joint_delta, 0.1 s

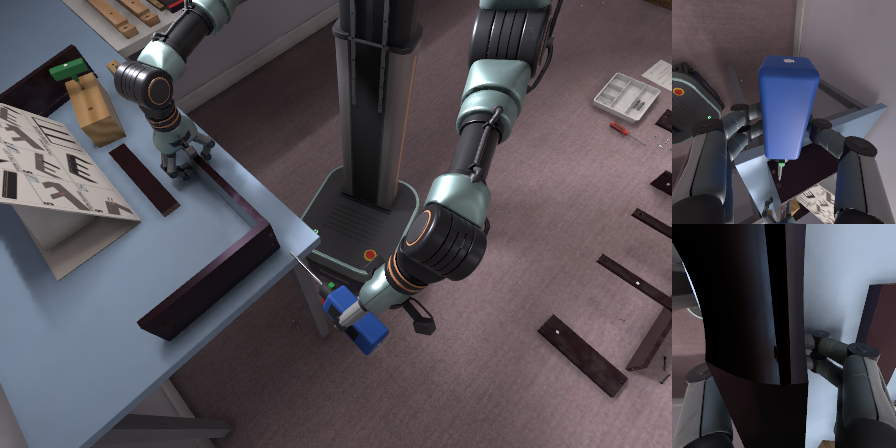R joints -6 0 89 0 -83 19, 377 -235 859, 0 0 -100, 95 -32 0, 9, tips 0 -15 129, 12 11 130, -12 11 130. L joints 10 13 76 36 -70 149, 540 250 924, 32 -36 -88, 85 -30 43, 35, tips 0 27 145, 12 -26 146, -12 -26 146. Torso joints 932. Base. Camera 680 329 1513, -41 -27 -87, -46 89 -6

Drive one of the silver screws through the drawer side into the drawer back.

R508500481502500500491t500499500i500500501m500501500 L501500502499497502485t500462483i500533485m500534485 T499
